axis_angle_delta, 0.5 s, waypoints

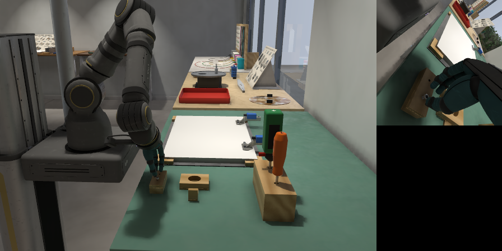R 278 -113 58, 10 4 -99, 17 98 6, 15, tips 13 26 105, 20 53 105, 6 53 105. Base. Camera 416 -900 435, -6 95 -30, 100 6 -1

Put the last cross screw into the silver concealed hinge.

position: 0.0 0.0 -1.9; rotation: -0.25 0.26 -0.93 0.1; gripper: 1.5; thumb: 0.0 0.0 0.0; index: 0.0 0.0 0.0; middle: 0.0 -0.1 0.0
base: 0.0 0.0 0.0
